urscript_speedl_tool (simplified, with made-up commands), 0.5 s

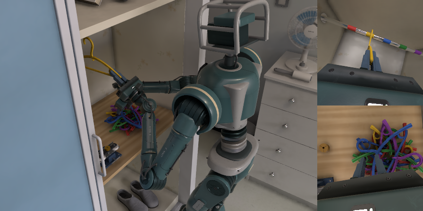R -217 966 1409, -31 88 35, 50 -17 85, 28. L -198 622 1191, -71 -56 43, 58 -12 80, 6. Base. Camera 1084, -1 55 83, 100 1 0

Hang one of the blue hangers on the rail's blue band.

right: speedl(in_tool([-0.039, 0.019, 0.035, -0.30, -0.18, 0.69]), a=5)
right: rq_move(191)
left: speedl(in_tool([0.065, -0.016, 0.049, -0.10, 0.02, 0.14]), a=5)
left: rq_move(255)
set_base([0.000, 0.000, 0.000])
